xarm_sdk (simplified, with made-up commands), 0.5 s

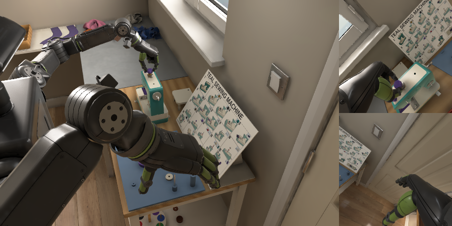R 360 -334 511, 0 0 -100, 100 0 0, 96, tips 15 -12 123, 21 106 124, 4 106 125, -13 107 122, -28 104 102. L 501 471 246, -1 1 -100, -98 21 1, 9, tips 15 -29 124, 15 -63 125, 6 -44 66, -9 -40 58, -21 -40 53. Base. Camera 261 -632 930, 22 73 -64, 96 -30 -1
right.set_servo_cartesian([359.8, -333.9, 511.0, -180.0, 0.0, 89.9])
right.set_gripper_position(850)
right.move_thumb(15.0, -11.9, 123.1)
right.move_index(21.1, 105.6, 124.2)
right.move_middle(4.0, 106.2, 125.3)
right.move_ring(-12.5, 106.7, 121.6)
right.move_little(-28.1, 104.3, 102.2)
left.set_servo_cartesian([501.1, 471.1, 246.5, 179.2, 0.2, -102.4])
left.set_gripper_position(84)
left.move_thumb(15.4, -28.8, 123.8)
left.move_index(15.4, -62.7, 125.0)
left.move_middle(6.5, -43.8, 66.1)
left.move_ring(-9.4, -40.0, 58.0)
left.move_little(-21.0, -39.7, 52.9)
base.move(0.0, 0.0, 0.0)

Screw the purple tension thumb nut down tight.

right.set_servo_cartesian([360.3, -334.0, 510.8, -180.0, -0.1, 89.9])
left.set_servo_cartesian([500.3, 470.4, 247.0, 179.5, 0.2, -149.0])
left.set_gripper_position(0)
left.move_thumb(17.1, -47.2, 118.2)
left.move_index(18.4, -44.3, 118.5)
left.move_middle(6.5, -44.8, 62.8)
left.move_ring(-10.4, -41.2, 56.8)
left.move_little(-21.3, -41.3, 51.3)
